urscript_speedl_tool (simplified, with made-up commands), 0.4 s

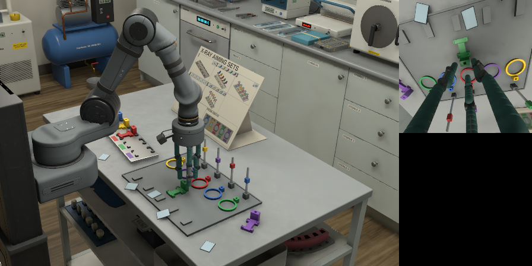R -16 899 1396, 1 100 0, -92 1 40, 42. Base. Camera 951, 1 47 88, 100 -2 0

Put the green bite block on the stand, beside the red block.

speedl(in_tool([-0.002, 0.000, 0.035, 0.00, 0.00, 0.00]), a=5)
rq_move(171)
set_base([0.000, 0.000, 0.000])
